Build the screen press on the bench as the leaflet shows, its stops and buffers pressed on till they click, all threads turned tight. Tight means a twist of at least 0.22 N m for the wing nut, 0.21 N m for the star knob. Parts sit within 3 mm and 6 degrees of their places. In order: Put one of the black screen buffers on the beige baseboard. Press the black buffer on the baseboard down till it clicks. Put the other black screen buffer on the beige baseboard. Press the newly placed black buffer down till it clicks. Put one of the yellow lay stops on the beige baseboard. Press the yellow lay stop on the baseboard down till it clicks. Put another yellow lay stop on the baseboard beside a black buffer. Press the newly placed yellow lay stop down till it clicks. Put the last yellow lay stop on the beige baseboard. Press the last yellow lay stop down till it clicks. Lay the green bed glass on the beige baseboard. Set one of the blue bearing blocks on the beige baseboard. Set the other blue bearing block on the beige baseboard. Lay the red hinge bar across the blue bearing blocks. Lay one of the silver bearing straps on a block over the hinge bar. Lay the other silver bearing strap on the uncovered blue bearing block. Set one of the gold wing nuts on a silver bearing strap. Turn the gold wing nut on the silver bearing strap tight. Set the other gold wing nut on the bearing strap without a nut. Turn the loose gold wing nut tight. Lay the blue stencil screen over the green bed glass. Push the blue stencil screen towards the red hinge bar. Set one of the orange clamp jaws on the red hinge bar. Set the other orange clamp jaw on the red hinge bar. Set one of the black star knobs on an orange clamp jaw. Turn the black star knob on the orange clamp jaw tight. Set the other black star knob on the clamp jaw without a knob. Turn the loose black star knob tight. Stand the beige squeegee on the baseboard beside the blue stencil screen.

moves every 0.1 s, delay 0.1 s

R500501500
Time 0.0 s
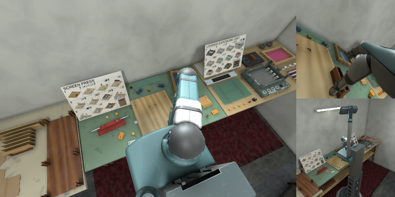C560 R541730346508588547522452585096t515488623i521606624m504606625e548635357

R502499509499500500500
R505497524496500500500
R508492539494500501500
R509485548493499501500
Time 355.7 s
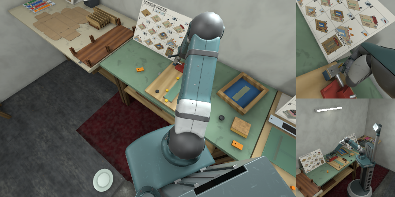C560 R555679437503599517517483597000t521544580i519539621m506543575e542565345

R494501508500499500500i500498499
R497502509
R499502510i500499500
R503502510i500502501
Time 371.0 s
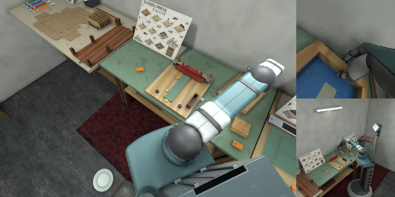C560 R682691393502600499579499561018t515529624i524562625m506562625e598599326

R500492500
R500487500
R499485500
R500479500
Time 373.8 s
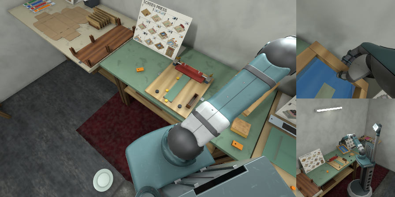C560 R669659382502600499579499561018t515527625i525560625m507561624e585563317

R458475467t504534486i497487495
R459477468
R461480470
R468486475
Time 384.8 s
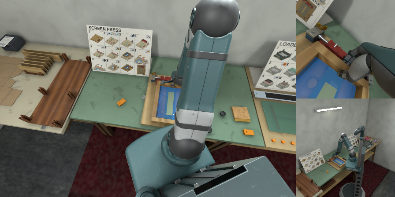C560 R540682382497600501516499599018t515531624i524563626m507564626e537546327

Rt500499500i500501500m500501500
Rt500497500i500503500m500504500
R499506500t500496499i500506499m500506500
Rt500496500i500506500m499508501
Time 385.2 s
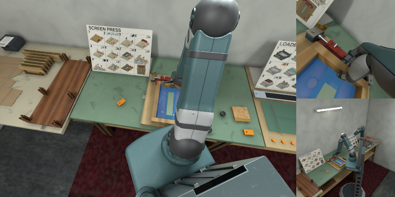C560 R540682382498600502516498599022t515527624i524564626m507563625e537546328

Ri500503499m499509501
Rt500499501m499510502
Rt500501500m499510502
Rm499511503
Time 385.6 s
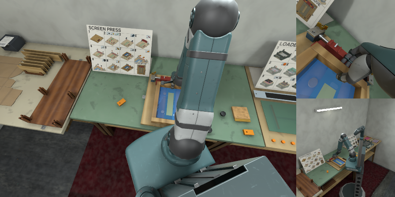C560 R540682382498600502516499599028t515524624i524569625m507565623e537546328

R500504501t500501500m499511503
R500498501m499512503
R500492502m499513504
R500487502
R500486500
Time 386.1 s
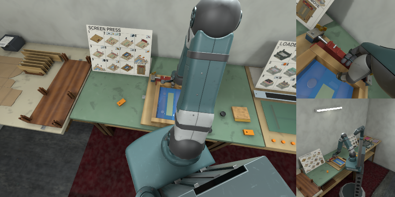C560 R540679382497600501516500599032t515525624i524569625m506574626e536545325

R500490500m501497500
R499497500m501492498
Rm501492498
R499502500500500500500
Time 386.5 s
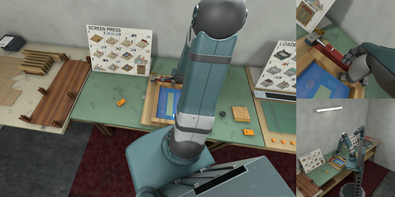C560 R539676382497600500516500599031t515525624i524569625m506572626e536542321

hold
R500501499t500504500i500496500m500495500
R500499498
R500497495t500504500i500496500m500495500
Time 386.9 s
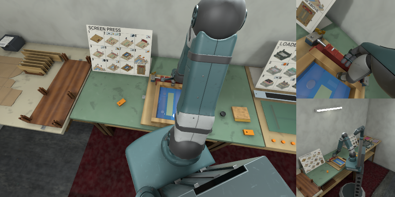C560 R539676381497600500516500599026t515526624i524567625m507567625e536542321

R499499487t500504500i500496500m500495500
R497504480t500504500i500496500m500495500
R497508480t500504500i500496500m500495500
R498509485t499504500i500496500m500495500
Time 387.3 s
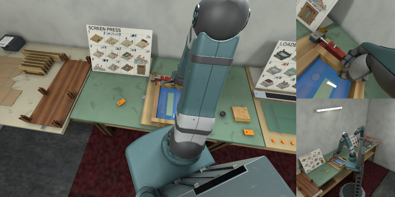C560 R539676375497600500516500599016t516531624i524562625m507561625e536541319

R499507493t499504500i500496500m500495500
Rt500504500i500496500m500495500
R500501500t500505500i500495500m500495500
Rt500505500i500495500m500495500
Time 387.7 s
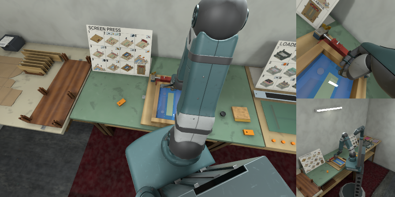C560 R538678373497600500516500599006t515536624i524558625m507555626e536541320

Rt500505500i500495500m500496500
Rt500505500i500495500
R500506500t500504499i500498500m500497499
R499514499t501514495i498493497m499493496
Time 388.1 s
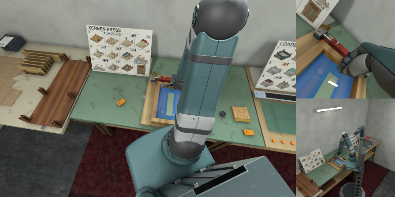C560 R538678373497600500516500599000t515541625i524552626m507551626e536541320

R500517502t503524489i497489495m498488493
R501513507t502517493i498492497m499492496
R501506510t501507497i499497499m501498499
R501503511t500498500i500499499m502505502
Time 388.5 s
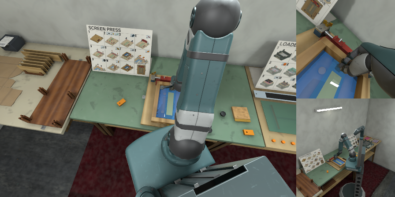C560 R538683374497600500516500599000t516546623i524552625m505545623e536545326

R501502512i500499499
R501502511m500504502
R501502511
R502501513
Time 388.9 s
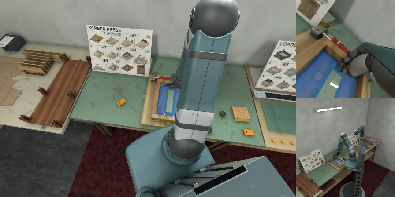C560 R539683378497600500516500599000t517543623i525552625m505544622e537546327

R502501513t499501499
hold
Ri500502501
Rt500503499m500510505
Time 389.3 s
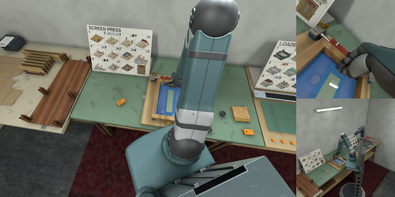C560 R539682381497600500516500599000t516541623i524549624m505540620e537546328

R501504507m500511505
R500503503
R499500497t500502499
R499494494t500502499
R499486495m499508504
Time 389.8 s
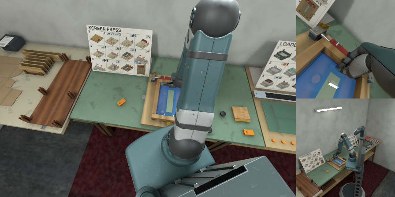C560 R539682379497600501516500599000t517542623i524552625m505544622e537546326

R499486497
R499492499i500499500
Rm501500500
Rt501506498i499497499m501498499
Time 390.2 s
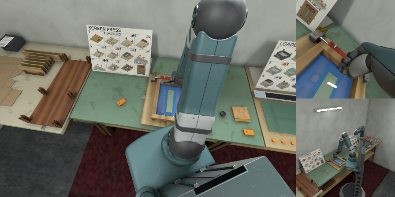C560 R539677378497600501516500599000t516542623i524552626m504550625e536542321

Rt502517493i498491496m500492495
Rt501510496i498495497m499494497
Rt501499500i500509502m500491491
Rt500476505i498531504m501489477
